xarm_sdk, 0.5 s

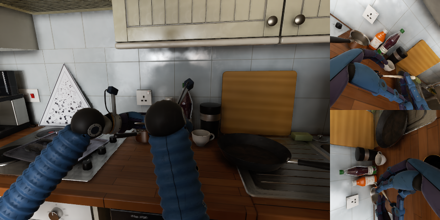R 814 -129 1145, 92 39 6, 30 -61 -73, 0, tips 15 35 144, 24 49 142, 6 48 142, -9 36 58. L 811 -88 1118, 30 -94 -15, -92 -33 22, 91, tips 15 12 144, 24 -94 142, 7 -94 142, -9 -31 71. Camera 219 -199 1321, 95 15 -27, 15 -99 -2
right.set_servo_cartesian([813.5, -129.4, 1145.4, -85.7, -42.6, -69.9])
right.set_gripper_position(0)
right.move_thumb(15.5, 34.5, 144.3)
right.move_index(23.6, 48.6, 142.2)
right.move_middle(6.2, 48.1, 142.1)
right.move_ring(-8.8, 36.0, 57.9)
left.set_servo_cartesian([811.0, -87.7, 1118.3, 124.2, -74.6, -15.6])
left.set_gripper_position(664)
left.move_thumb(14.7, 11.8, 143.9)
left.move_index(23.9, -94.4, 142.3)
left.move_middle(6.5, -93.5, 141.9)
left.move_ring(-8.8, -31.2, 70.5)

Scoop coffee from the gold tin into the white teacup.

right.set_servo_cartesian([813.5, -129.6, 1145.5, -85.7, -42.5, -69.9])
right.move_thumb(16.9, 43.8, 143.7)
right.move_index(22.7, 44.9, 140.7)
right.move_middle(5.7, 41.7, 138.4)
right.move_ring(-8.8, 36.1, 57.9)
left.set_servo_cartesian([814.0, -88.2, 1118.6, 124.3, -74.6, -15.8])
left.set_gripper_position(666)
left.move_thumb(14.7, 12.2, 143.9)
left.move_middle(6.5, -93.8, 141.9)
left.move_ring(-8.8, -31.0, 70.5)
